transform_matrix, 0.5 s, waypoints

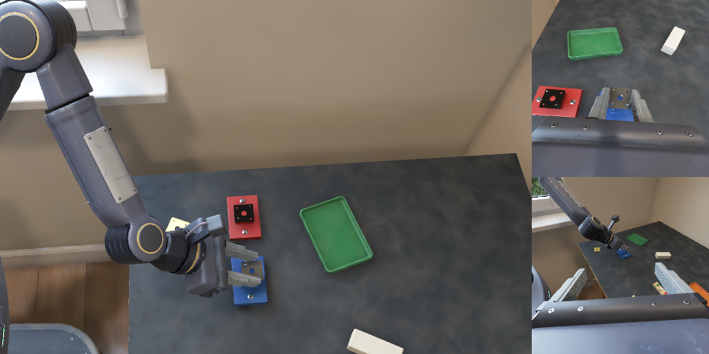R 387 -163 284, 44 80 -40, 89 -43 13, 110. L 584 148 58, 75 5 -66, 7 -100 0, 34. Camera 558 -239 1056, 5 49 -87, 100 -3 4
right matrix: 0.066 0.894 0.443 0.387 0.413 -0.428 0.804 -0.163 0.908 0.130 -0.397 0.284; gripper: 0.110
left matrix: 0.659 0.075 0.749 0.584 0.051 -0.997 0.055 0.148 0.751 0.002 -0.661 0.058; gripper: 0.034

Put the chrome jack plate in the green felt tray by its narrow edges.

right matrix: 0.065 0.894 0.443 0.388 0.413 -0.428 0.804 -0.163 0.908 0.130 -0.397 0.284
left matrix: 0.614 0.275 0.740 0.702 0.178 -0.961 0.210 0.212 0.769 0.002 -0.639 0.071; gripper: 0.024
